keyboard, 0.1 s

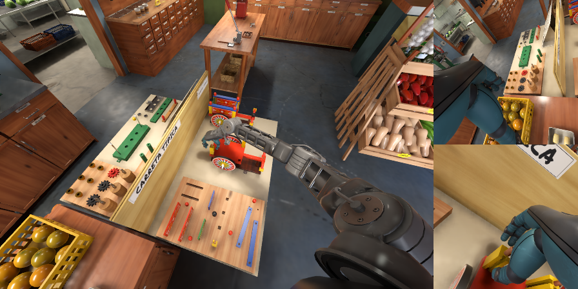R -30 774 535, 0 100 -2, -96 0 29, 47, tips 15 16 124, 24 78 125, 6 77 125, -10 40 66. L -463 262 -193, 0 100 0, 33 0 -94, 96, tips 15 12 123, 21 -106 124, 4 -106 125, -13 -107 122. Base. Head -48 55. Camera 1804, 0 81 58, 100 0 0

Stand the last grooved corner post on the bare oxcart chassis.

R> d1 r10 s9 q2
